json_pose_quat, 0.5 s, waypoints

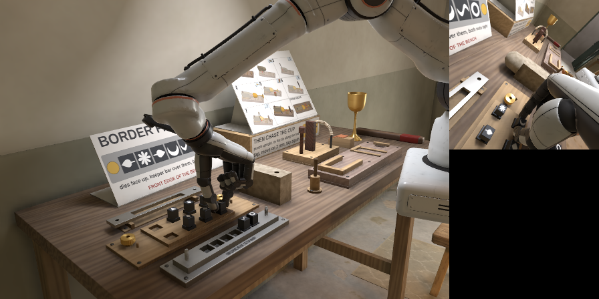R 553 294 44, 1 0 -100, -26 -96 0, 6, tips 22 46 177, 23 84 179, 9 62 105, -14 57 94, -30 55 84. Base. Camera 149 996 413, 46 -84 -29, -88 -48 -3
{"arm": {"position": [0.553, 0.294, 0.044], "rotation": [0.001, 0.991, -0.133, 0.003], "gripper": 0.006, "thumb": [0.022, 0.046, 0.177], "index": [0.023, 0.084, 0.179], "middle": [0.009, 0.062, 0.105], "ring": [-0.014, 0.057, 0.094], "little": [-0.030, 0.055, 0.084]}, "base": [0.000, 0.000, 0.000]}

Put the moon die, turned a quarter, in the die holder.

{"arm": {"rotation": [0.001, 0.991, -0.132, 0.003], "gripper": 0.000, "thumb": [0.022, 0.059, 0.173], "index": [0.025, 0.068, 0.174], "middle": [0.009, 0.062, 0.100], "ring": [-0.014, 0.057, 0.090], "little": [-0.030, 0.056, 0.081]}}
